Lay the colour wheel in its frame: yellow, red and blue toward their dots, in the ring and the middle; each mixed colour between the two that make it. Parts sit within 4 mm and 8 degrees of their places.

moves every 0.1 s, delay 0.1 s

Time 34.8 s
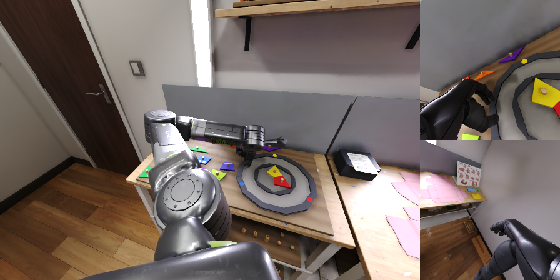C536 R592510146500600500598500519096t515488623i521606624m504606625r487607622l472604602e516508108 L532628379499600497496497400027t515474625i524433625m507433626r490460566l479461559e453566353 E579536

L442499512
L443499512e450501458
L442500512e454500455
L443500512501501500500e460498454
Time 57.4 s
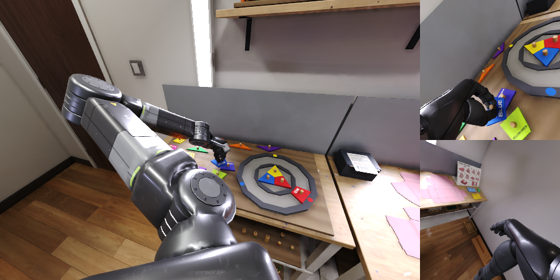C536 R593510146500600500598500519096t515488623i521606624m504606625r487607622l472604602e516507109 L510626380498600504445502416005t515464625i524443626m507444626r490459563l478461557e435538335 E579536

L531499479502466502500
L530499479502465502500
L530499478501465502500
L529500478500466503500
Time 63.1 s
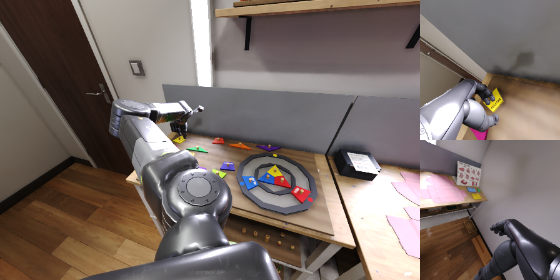C536 R593509146500600500598500519096t515488623i521606624m504606625r487607622l472604602e516507108 L453630440500600499554499416027t515474625i524432626m507433626r490460566l479461559e445554348 E579536

L485510516
L494506507
L499502502
hold
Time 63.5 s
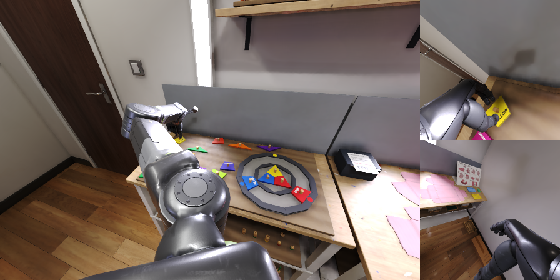C536 R593509146500600500598500519096t515488623i521606624m504606625r487607622l472604602e516507108 L448633444500600500554500416027t515474625i524432626m507433626r490460566l479461559e448558350 E579536

hold
hold
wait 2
L502497499
hold
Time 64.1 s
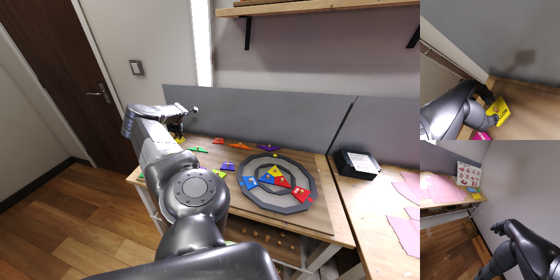C536 R593509146500600500598500519096t515488623i521606624m504606625r487607622l472604602e516507108 L449633444500600500554500416027t515474625i524432626m507433626r490460566l479461559e449558350 E579536

hold
hold
L501505499t500495500i500504500m500504500
L501511499t500493500i500506500m500506500
L502511499t500493500i500506500m500506500
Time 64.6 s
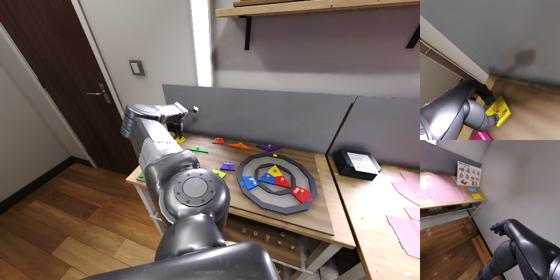C536 R593509146500600500598500519096t515488623i521606624m504606625r487607622l472604602e516507108 L449634444500600500554500416022t515472625i524434626m507435626r490460566l479461559e449558351 E579536

L501506499t500494499i500506499m500506499
L501502499t500494499i500506499m500506499
Lt500495500i500505500m500506500
Lt500496500i500504500m500505500
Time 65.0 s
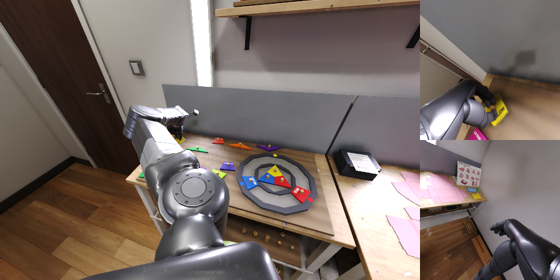C536 R593509146500600500598500519096t515488623i521606624m504606625r487607622l472604602e516507108 L449637444500600500554500416007t515465624i524442625m507442625r490460566l479461559e450559351 E579536

Lt500501500i499504501m499500500
Li499505500
L501498499t500499499m500502499
L501492499t500493499i500501499m500504499r500500499l500500499
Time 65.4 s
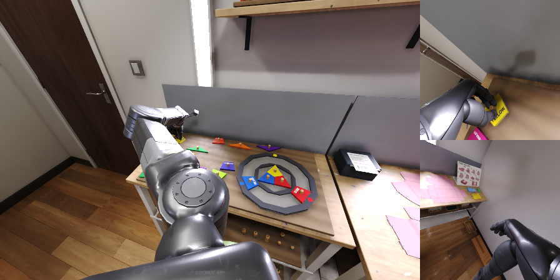C536 R593509146500600500598500519096t515488623i521606624m504606625r487607622l472604602e516507108 L449637444500600500554500416006t515466625i524446626m506442626r490460566l479461559e450559351 E579536

L501485499t501494499r500499498l500500498
L506477497500501500500
L512473494500503500500t500496499i499501499r500499498
L524476489501506501500l501500499
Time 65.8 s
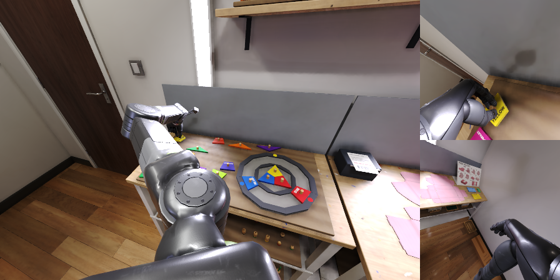C536 R593509146500600500598500519096t515488623i521606624m504606625r487607622l472604602e516507108 L450631444500600500553500415004t516464625i524446625m506443626r490459564l478461558e447555349 E579536

L535483484501509501500
L546492480501512501500
L551496478501513501500e493494494
L554499477501514501500e495498496
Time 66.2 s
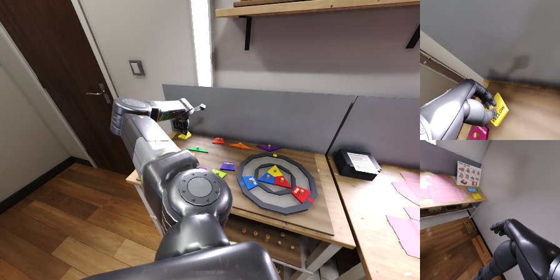C536 R593509146500600500598500519096t515488623i521606624m504606625r487607622l472604602e516507108 L464626438499600501542502409004t515464625i523446625m506443626r490459563l479461557e444551346 E579536

L554499477501514500500
L554499477501514500500
L553499476501514500500
L554499476501514501500
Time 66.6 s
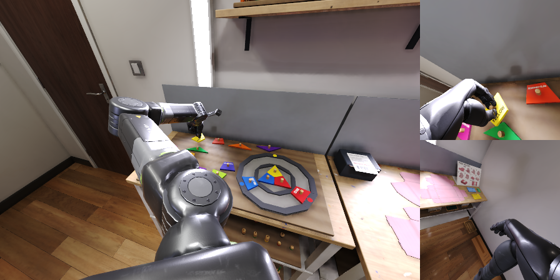C536 R593510146500600500598500519096t515488623i521606624m504606625r487607622l472604602e516507108 L486626429498600503523504403004t515464625i523446625m506443626r490459563l479461557e444550347 E579536

L555499476501514500500
L555499477501514500500
L554499477501514500500e512506509
L553499477501514501500
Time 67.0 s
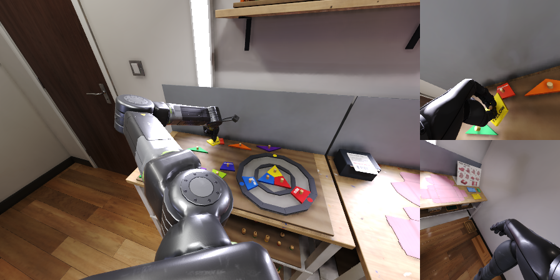C536 R593510146500600500598500519096t515488623i521606624m504606625r487607622l472604602e516507108 L507626419499600506504506400004t515464625i523446625m506443626r490459563l479461557e449551350 E579536

L554499476501514500500
L554499476501514500500
L554499477501514500500
L554499477502514500500
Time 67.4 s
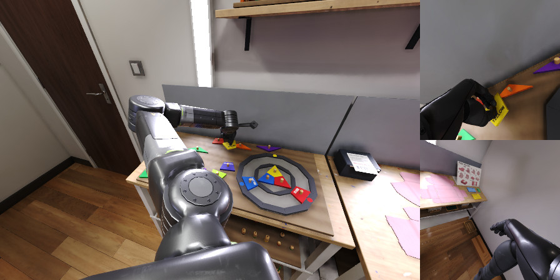C536 R593510146500600500598500519096t515488623i521606624m504606625r487607622l472604602e516508108 L528626410499600507485507401004t515464625i523446625m506443626r490459563l479461557e457553355 E579536

L553500477502514500500
L553499476501514500500
L553499476501514500500
L554499476501514499500
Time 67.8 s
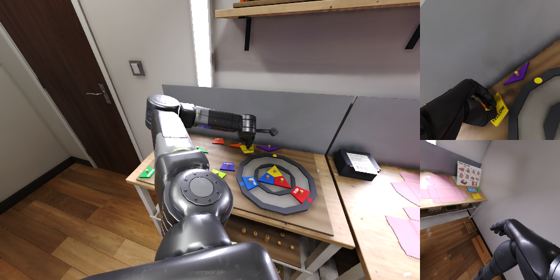C536 R592510146500600500598500519096t515488623i521606624m504606625r487607622l472604602e516508108 L549626401501600509466509406004t515464625i523446625m506443626r490459563l479461557e468556360 E579536

L553500477502514499500
L548502479502512499500
L541505482501510500500
L528510488501507500500
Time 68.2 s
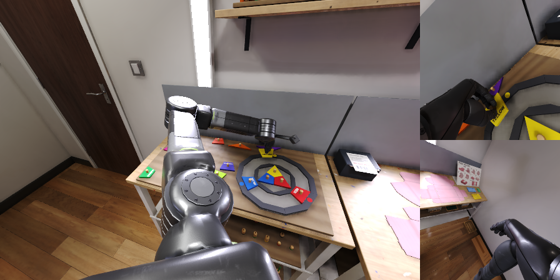C536 R592510146500600500598500519096t515488623i521606624m504606625r487607622l472604602e515508108 L569627392503599511450511414004t515464625i523446625m506443626r490459563l479461557e480559363 E579536

L516514494500505500500
L506512498
hold
hold
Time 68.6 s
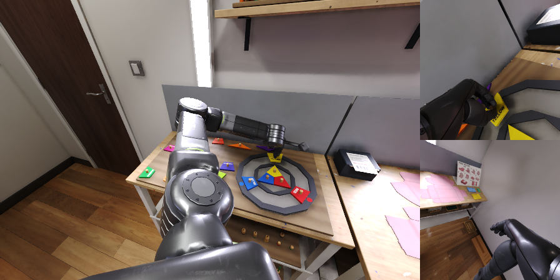C536 R592510146500600500598500519096t515488623i521606624m504606625r487607622l472604602e515508108 L575631390504599511445511417004t515464625i523446625m506443626r490459563l479461557e484561363 E579536

hold
L500499499
L501499499501500500500
L502500499502504503500
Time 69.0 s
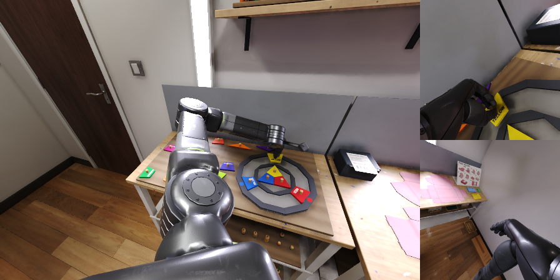C536 R592510146500600500598500519096t515488623i521606624m504606625r487607622l472604602e515508108 L575631390504599511445512417004t515464625i523446625m506443626r490459563l479461557e484561363 E579536

L503502499503508507500
L502502499503506506500
L501503499
L501505499
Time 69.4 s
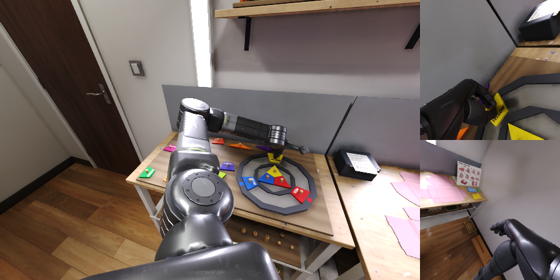C536 R592510146500600500598500519096t515488623i521606624m504606625r487607622l472604602e515508108 L575632390499599515439511422004t515464625i523446625m506443626r490459563l479461557e485561363 E579536

L501506499
L500504497
L499502496499500501500
L500502499494500503500
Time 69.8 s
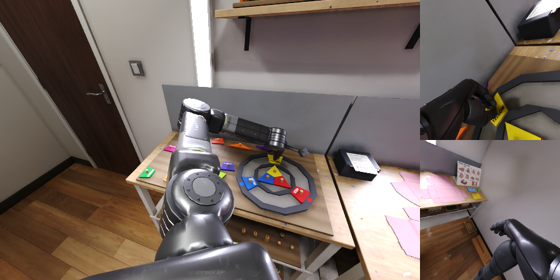C536 R592510146500600500598500519096t515488623i521606624m504606625r487607622l472604602e515508108 L575634389498599514439510422004t515464625i523446625m506443626r490459563l479461557e486562364 E579536

L502503503489500504500
L503503503490501503500
hold
L501499499499500500500
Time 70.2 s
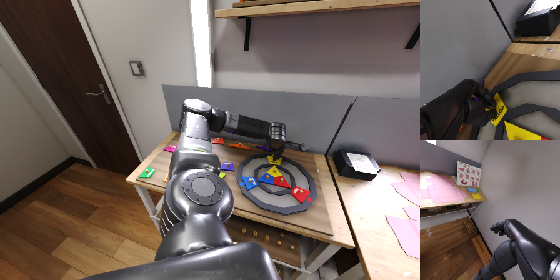C536 R592510146500600500598500519096t515488623i521606624m504606625r487607622l472604602e515508108 L575635389494600503438499422004t515464625i523445625m506443626r490459563l479461557e487562364 E579536

hold
hold
hold
hold
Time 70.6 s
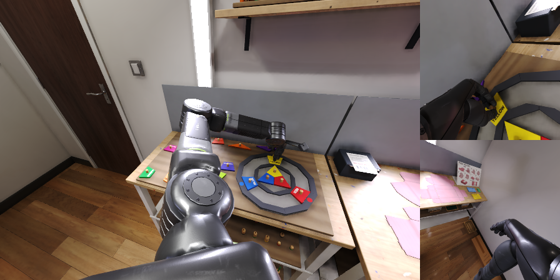C536 R592510146500600500598500519096t515488623i521606624m504606625r487607622l472604602e515508108 L575635389495600503438499422004t515464625i523445625m506443626r490459563l479461557e487562364 E579536

L500500499
hold
hold
L500501499t499498499i500501500m500502499
Lt500501500i500501500m500501500
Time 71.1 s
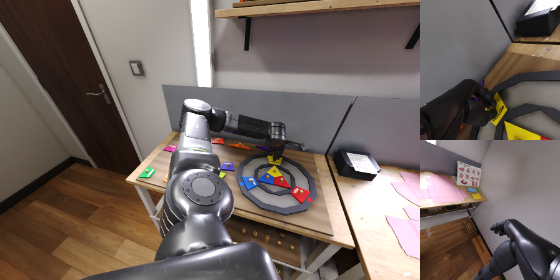C536 R592510146500600500598500519096t515488623i521606624m504606625r487607622l472604602e515508108 L575635389495600503438499422004t515463625i523445625m506443626r490459563l479461557e487562364 E579536

Li500499500m500499500
L500498499t500502500i500498500m500498500
L500491499t500503500i500497500m500498500
L500484501t500504500i500497500m500498500
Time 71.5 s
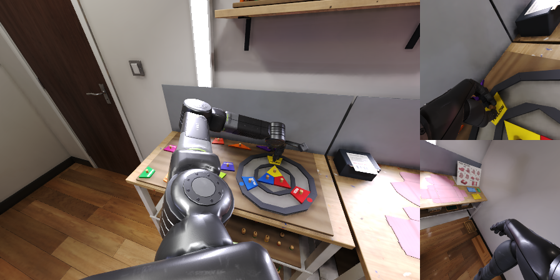C536 R592510146500600500598500519096t515488623i521606624m504606625r487607622l472604602e515508108 L574635389495600503438499422009t515465625i524443626m506440627r490459563l479461557e486562364 E579536

L495480505500497500500t500508500i500492500m500493499r500500501l500500501
L488481511500494499500t500508500i500491500m500492499r500500502l500500502
L476487522500488499500
L465494531499483499500t500502500
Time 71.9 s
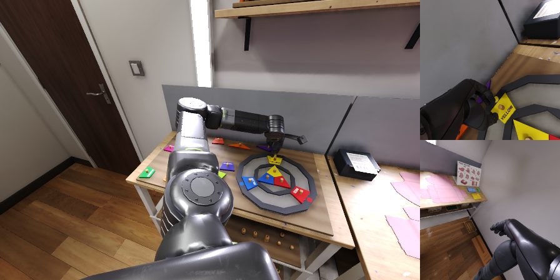C536 R592510146500600500598500519096t515488623i521606624m504606625r487607622l472604602e515508108 L570628394495600502445500417025t515474625i524434625m506433626r490459565l479461558e482560363 E579536

L459498537499481499500r500501501l500500501
L459499537500481498500i500499500e479497497
L459499537500480498500e482499497
L460500536500480498500e484499496
